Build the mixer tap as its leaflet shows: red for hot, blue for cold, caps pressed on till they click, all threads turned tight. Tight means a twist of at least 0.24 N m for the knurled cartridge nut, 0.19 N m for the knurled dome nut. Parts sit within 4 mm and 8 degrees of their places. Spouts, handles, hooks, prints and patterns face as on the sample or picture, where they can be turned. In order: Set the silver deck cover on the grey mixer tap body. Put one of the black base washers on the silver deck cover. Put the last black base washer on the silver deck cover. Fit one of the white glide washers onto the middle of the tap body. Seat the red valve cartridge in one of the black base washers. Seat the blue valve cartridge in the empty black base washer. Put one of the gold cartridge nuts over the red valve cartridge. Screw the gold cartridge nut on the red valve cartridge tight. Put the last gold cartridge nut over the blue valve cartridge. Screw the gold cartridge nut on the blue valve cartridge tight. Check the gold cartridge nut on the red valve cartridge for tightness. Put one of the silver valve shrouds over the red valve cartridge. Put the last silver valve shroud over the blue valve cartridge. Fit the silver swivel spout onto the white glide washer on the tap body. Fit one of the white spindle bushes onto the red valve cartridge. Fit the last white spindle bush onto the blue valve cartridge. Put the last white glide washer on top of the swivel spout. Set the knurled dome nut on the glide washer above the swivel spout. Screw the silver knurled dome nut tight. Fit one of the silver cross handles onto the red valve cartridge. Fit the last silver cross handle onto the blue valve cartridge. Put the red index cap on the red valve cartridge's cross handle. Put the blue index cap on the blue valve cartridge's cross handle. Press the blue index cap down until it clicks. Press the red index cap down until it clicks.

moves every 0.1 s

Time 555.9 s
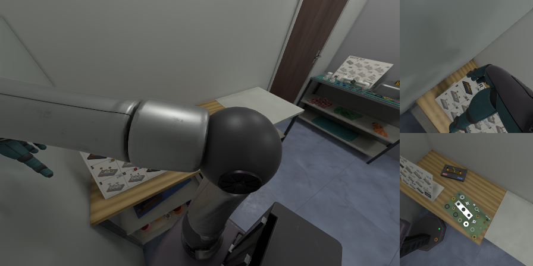C543 R400570297500600500423500563096t515488623i521606624m504606625r487607622l472604602e511530273

R501499500
B500499495
B499495482
B498490465
B497485449
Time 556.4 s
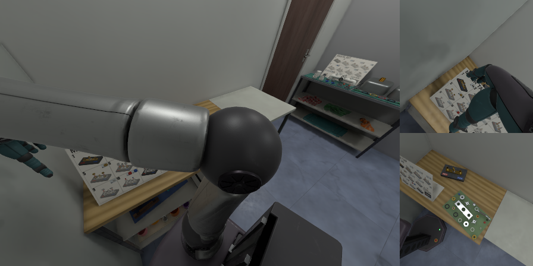C543 R402572306500600500424500565096t515488623i521606624m504606625r487607622l472604602e512533279

B496481438
R502500501 B495479431
B495480430
B495482435
B496484445
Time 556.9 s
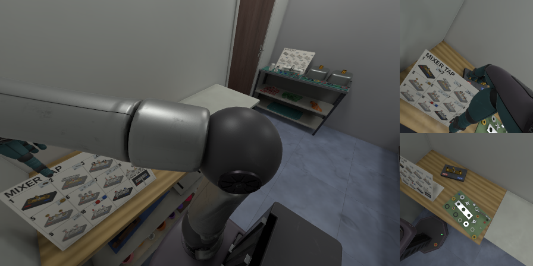C543 R402572306500600500424500565096t515488623i521606624m504606625r487607622l472604602e511532279

B497488458
B499493474
hold
hold
hold
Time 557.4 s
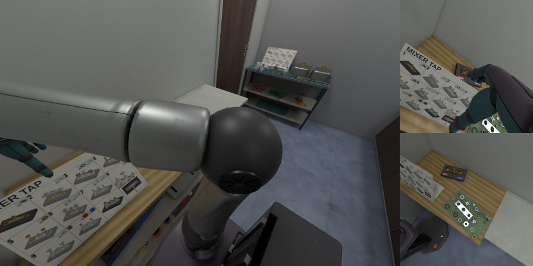C543 R398572300500600500423500564096t515488623i521606624m504606625r487607622l472604602e509533276

hold
hold
hold
hold
Ri501500500m501500500r500484501l500495502
Ri502500500r500456492l502471507
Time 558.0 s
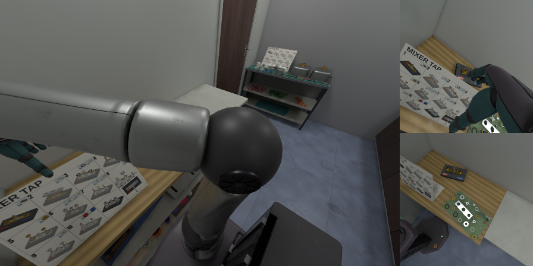C543 R398572300500600500423500564096t515488623i522605624m504606625r487595623l472600604e509533276

Ri502500500m502500500r502439465l506443491
Rr503454448l507443463
Rr502481459l504469455
Rl500493469
Rr500500496l500500490
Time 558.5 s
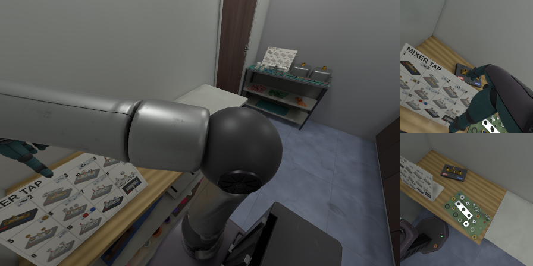C543 R398572300500600500423500564096t515488623i523606624m506606625r490540570l478538564e509533276

Rr500500498l501500498
R501500501r500500498l501501498
R501501503r500500498l500501497
R500503506500500499500r500500498l500500498
R499506510l500500499
R497509514501500498500
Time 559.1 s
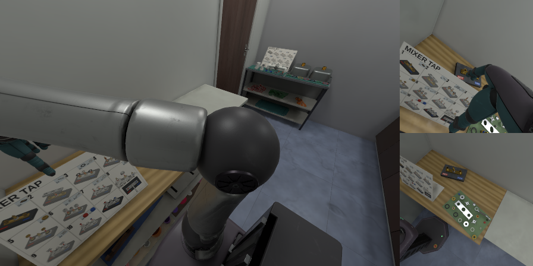C543 R398573301501600500423500564096t515488623i523606624m506606625r490540567l478539560e508533276

R497512518501499498500
R497515523501499497500
R497518528501499497500
R497521533501500497500
R498523538501500496500
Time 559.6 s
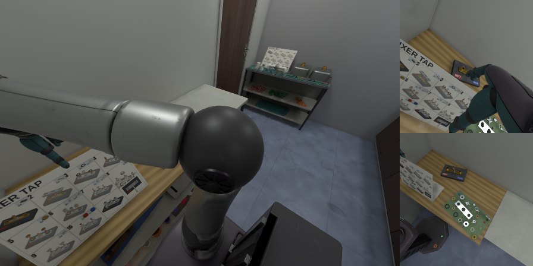C543 R396580312505600501422503563096t515488623i523606624m506606625r490540566l478539559e504532276

R500526542500500496500
R502528547500500496500
R505531551500500497500e481500507
R509532555499500497500e482501512
R513535560499501497500e483501517
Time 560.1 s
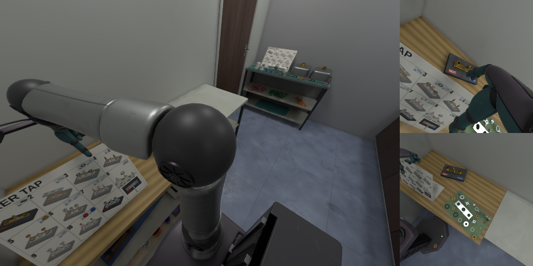C543 R397589327510600502423507563096t515488623i523606624m506606625r490540566l478539559e497532277

R518539567e483502521
R523540570498502499500e485502524
R527538568498502500500e489503525
R532537566498503500500e492504527
R537536565498503501500e495504529
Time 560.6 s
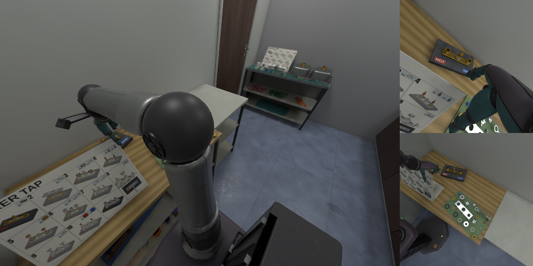C543 R406606355512599498424511564096t515488623i523606624m506606625r490540566l478539559e491533286

R541535564499504502500e499505530
R545534562499505502500e504505530
R548533559500505503500e508506530
R551532555500506503500e511506530
R553530551501506504500e515507528
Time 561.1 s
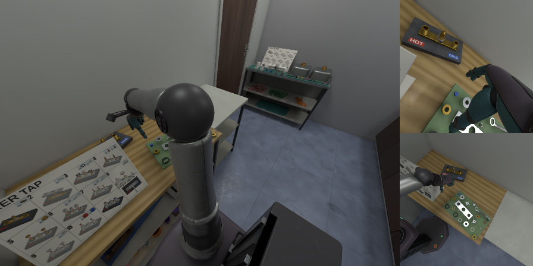C543 R422618377510599496428509568096t515488623i523606624m506606625r490540566l478539559e492535297

R554527547501506504500e517507526
R555525543501506504500e519507524
R554523539502507504500e521507522
R552521535502507504500
R550519530502507503500
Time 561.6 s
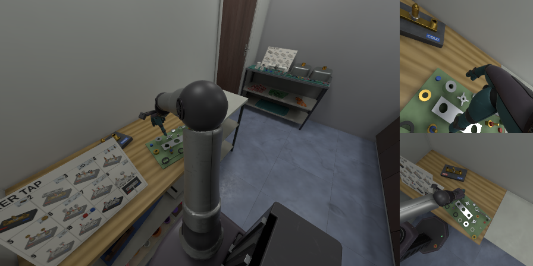C543 R442629394504600497434505575096t515488623i523606624m506606625r490540566l478539559e500538307

R546516525502506503500
R542513521503506503500
R538511517503505502500
R532509514502504502500e518505507
R526507511502503501500e516504506
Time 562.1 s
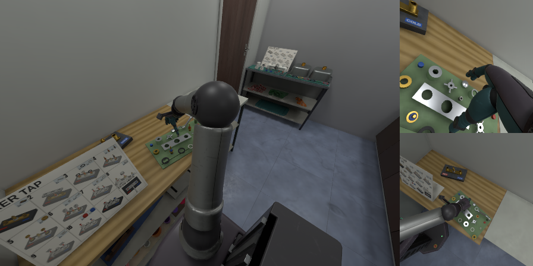C543 R459635403500600500440500580096t515488623i523606624m506606625r490540566l478539559e506540311

R520506507501503501500
R513503504
hold
R503500500
hold
hold
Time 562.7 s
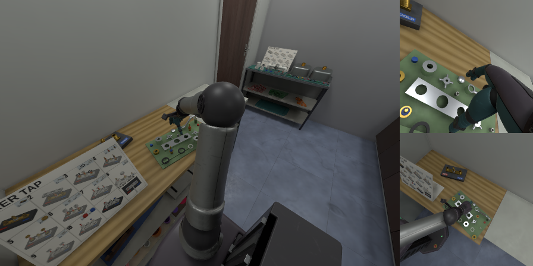C543 R463636405499600501441499581096t515488623i523606624m506606625r490540566l478539559e510541312

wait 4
R501498498
hold
hold
R500499499
hold
hold
R500508499t500510501i500486501m500489500
R500518499t500512501i500485501m500488500
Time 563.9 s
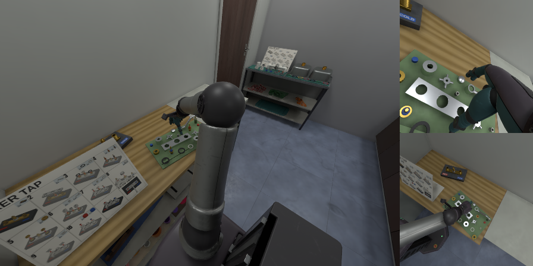C543 R463636405499600501441499581096t515490624i523601625m506603625r490540566l478539559e510541312

R499536499t500514501i501488500m500488500
R499549499t500512500i501490500m500488500
R499550498501500500500t500511500i500495500m500489500
R500540499t500505500i500495500m500495500
R500524498t500501500i500499500
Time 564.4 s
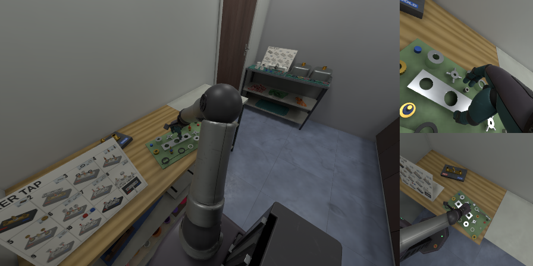C543 R465652405499600501441499581061t515509624i524585625m506585625r490540566l478539559e514547321

R500512499t500509500i500494500m500496500r500501498l501500499
Rt500502500i500499500m500498500r500501500l501500500
Rt500509499i499495499m500494499r500500499l500500499
Rt500497500i500502500m500501500r500500501l500500501
Rm500501500
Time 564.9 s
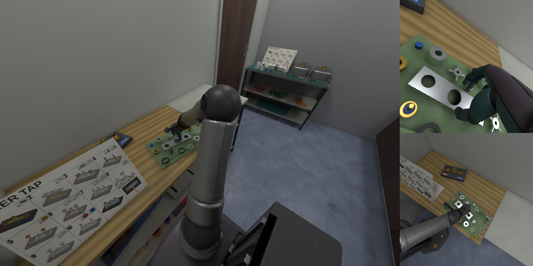C543 R465657405499600502441498581050t515516624i523580625m506581625r490540566l479539559e514549323

Rt500493500i500504500m500504500
R501502499
R502507499t500498500
R502515499
R502521499499500501500
